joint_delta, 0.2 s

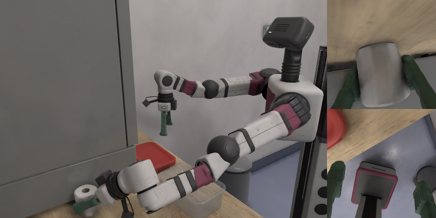R joints 86 -5 36 -164 115 -150, 525 57 63, 0 0 -100, 0 -100 0, 100. L joints 56 54 10 -93 54 -72, 650 523 36, 82 -14 -56, 16 99 0, 57. Torso joints 563. Camera 301 1064 506, 21 -92 -33, -98 -22 -3

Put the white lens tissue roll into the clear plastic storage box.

R500500499500500500500 L497500505500500503495
